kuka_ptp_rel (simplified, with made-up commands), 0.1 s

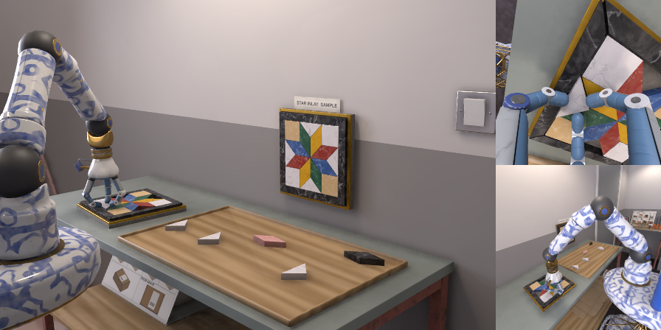R joints -52 38 -14 99 12 44 38, 423 318 30, 1 0 -100, 99 -11 1, 27, tips 0 -23 133, 17 10 133, -18 9 133. Torso joints 538. Base. Camera -325 -1110 491, 67 71 -22, 73 -69 -2

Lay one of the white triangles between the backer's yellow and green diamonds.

GRIP(24.0)
SET_thumb({thumb_x 0.0, thumb_y -3.9, thumb_z 1.9})
SET_index({index_x 2.1, index_y 2.5, index_z 1.1})
SET_middle({middle_x -2.5, middle_y 2.1, middle_z 1.0})
